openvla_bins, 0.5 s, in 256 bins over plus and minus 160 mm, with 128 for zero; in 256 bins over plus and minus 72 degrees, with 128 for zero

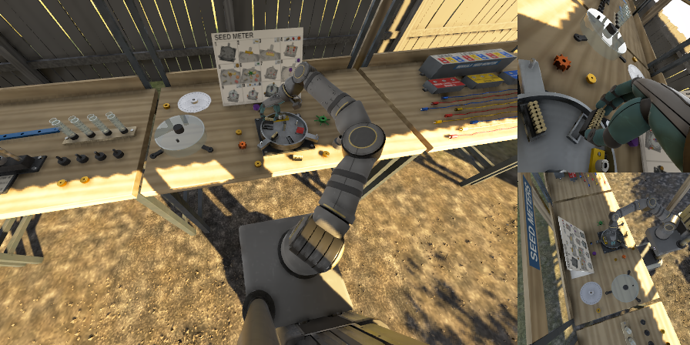R 45 -232 737, -2 52 85, -98 -16 7, 32, tips 13 17 104, 20 61 105, 5 61 105. Base. Head -10 58. Camera 586, 0 -53 -85

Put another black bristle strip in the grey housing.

127 131 135 129 126 127 55 128 128 128 128 128 128 128 128 128 128 128 128 128 128
